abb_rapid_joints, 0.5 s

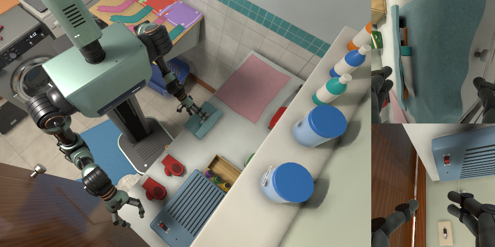R joints -4 12 137 7 -83 -81, 510 -260 1094, 77 0 -64, 0 100 0, 45, tips 0 -32 145, 12 31 146, -12 30 146. L joints -57 13 121 -37 -20 55, 266 314 855, 75 14 -64, -63 -12 -77, 126, tips 0 73 145, 12 -71 146, -12 -72 146. Torso joints 821. Base. Camera 611 -73 2033, -28 24 -93, 64 77 0
T_ROB_R: MoveAbsJ [-3.7,11.7,136.8,7.0,-82.7,-81.4], vmax, fine, tool0;
T_ROB_R: g_MoveTo 45.3;
T_ROB_R: Set_thumb [0.0,-32.0,145.2];
T_ROB_R: Set_index [11.5,30.6,146.5];
T_ROB_R: Set_middle [-11.5,30.1,146.4];
T_ROB_L: MoveAbsJ [-57.2,13.3,120.7,-36.8,-20.1,55.1], vmax, fine, tool0;
T_ROB_L: g_MoveTo 126.1;
T_ROB_L: Set_thumb [0.0,72.8,145.3];
T_ROB_L: Set_index [11.5,-71.4,146.2];
T_ROB_L: Set_middle [-11.5,-71.8,146.0];
Set_torso [820.9];
Set_base [0.0,0.0,0.0];

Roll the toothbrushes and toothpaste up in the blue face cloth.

T_ROB_R: g_MoveTo 45.4;
T_ROB_R: Set_thumb [0.0,-32.1,145.2];
T_ROB_R: Set_index [11.5,31.0,146.8];
T_ROB_R: Set_middle [-11.5,31.1,146.1];
T_ROB_L: MoveAbsJ [-54.1,14.2,119.4,-36.8,-20.2,55.7], vmax, fine, tool0;
T_ROB_L: g_MoveTo 125.6;
T_ROB_L: Set_thumb [0.0,73.4,145.3];
T_ROB_L: Set_index [11.5,-71.0,146.3];
T_ROB_L: Set_middle [-11.5,-71.8,146.1];
Set_base [0.1,0.0,0.0];
